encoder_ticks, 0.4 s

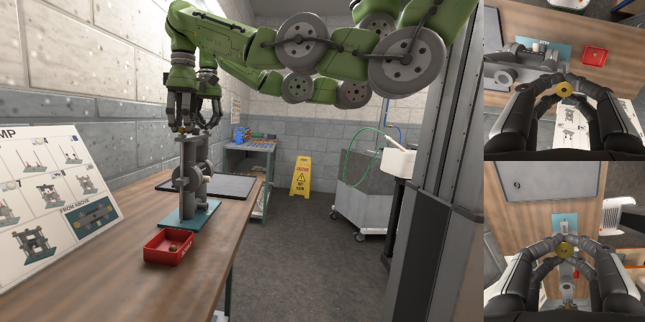R joints -5 12 68 39 105 165 -66, 575 -151 279, 0 0 -100, -100 6 0, 1, tips 19 -7 146, 18 9 145, -18 7 145, -18 -8 144. L joints -18 20 72 19 124 143 57, 581 39 280, 0 0 -100, -11 99 0, 1, tips 19 8 146, 18 -9 146, -18 -11 145, -18 9 146. Torso joints 838. Base. Camera 334 648 318, 14 -97 -18, -99 -15 6
1987,2186,2822,2487,3237,3929,1291,1,19,-7,146,18,9,145,-18,7,145,-18,-8,144,1848,2275,2871,2259,3455,3679,2701,1,19,8,146,18,-9,146,-18,-11,145,-18,9,146,838,0,0,2048

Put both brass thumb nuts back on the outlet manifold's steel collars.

1985,2187,2829,2478,3224,3939,1851,0,18,0,143,18,0,141,-18,-2,141,-18,-1,142,1846,2274,2915,2195,3485,3636,2166,0,18,1,143,19,4,140,-17,-1,142,-17,-3,140,836,0,0,2048
